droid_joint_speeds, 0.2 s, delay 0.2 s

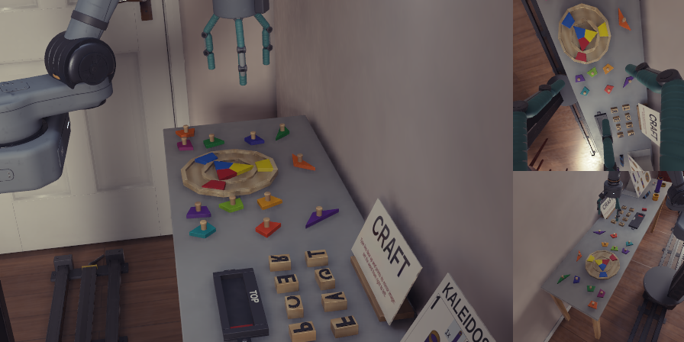R joints -19 -11 23 93 -18 73 72, 532 251 332, 1 5 -100, 89 46 3, 128. Torso joints 831. Base. Camera 364 -1328 872, 11 89 -44, 99 -14 -4

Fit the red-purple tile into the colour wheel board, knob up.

[0.01, 0.00, -0.03, 0.03, 0.01, -0.01, 0.00, 0.00, 0.000, 0.001, 0.294, 0.00]
